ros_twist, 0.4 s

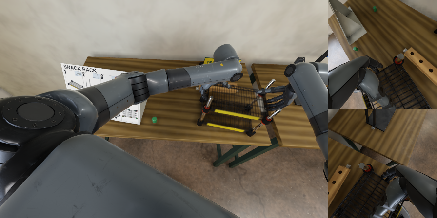R 704 -192 210, -7 68 -73, 24 -70 -67, 96, tips 17 -13 122, 28 99 125, 6 100 126, -17 101 122. L 648 27 207, 25 -54 -80, 25 -77 59, 96, tips 17 13 122, 29 -105 124, 6 -99 126, -17 -99 123. Base. Camera 113 32 780, 46 25 -85, 47 -88 0

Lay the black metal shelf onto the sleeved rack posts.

right_twist: {linear: {x: -0.020, y: -0.102, z: 0.148}, angular: {x: 0.00, y: 0.00, z: 0.00}}
right_gripper: {position: 0.091}
right_thumb: {thumb_x: 0.000, thumb_y: 0.000, thumb_z: 0.000}
right_index: {index_x: 0.002, index_y: 0.027, index_z: -0.005}
right_middle: {middle_x: 0.000, middle_y: 0.031, middle_z: 0.000}
right_ring: {ring_x: -0.003, ring_y: 0.019, ring_z: -0.003}
left_twist: {linear: {x: 0.001, y: 0.122, z: 0.090}, angular: {x: 0.22, y: -0.13, z: -0.20}}
left_gripper: {position: 0.084}
left_thumb: {thumb_x: 0.000, thumb_y: -0.029, thumb_z: 0.005}
left_index: {index_x: -0.003, index_y: 0.033, index_z: 0.004}
left_middle: {middle_x: 0.000, middle_y: -0.043, middle_z: -0.005}
left_ring: {ring_x: -0.004, ring_y: -0.040, ring_z: -0.008}
cmd_vel: {linear: {x: 0.000, y: 0.000}, angular: {z: 0.000}}
